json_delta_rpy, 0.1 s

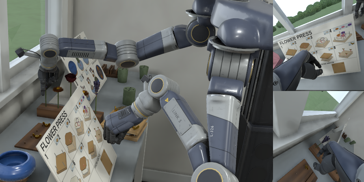R 662 -264 163, 5 5 -100, 18 -98 -4, 11, tips 15 28 124, 15 66 125, 7 43 74, -10 40 66, -21 39 59. L 360 114 176, 4 -25 -97, -98 -17 0, 0, tips 14 -38 125, 16 -55 126, 6 -43 74, -10 -40 66, -22 -39 60. Base. Camera 355 1092 730, -4 -93 -37, -100 1 9

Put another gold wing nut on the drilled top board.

{"right": {"position": {"x": -6.5, "y": 2.5, "z": -21.2}, "rotation": {"roll": -0.3, "pitch": -1.1, "yaw": -3.9}}, "left": {"position": {"x": 0.0, "y": 0.3, "z": 0.0}}}
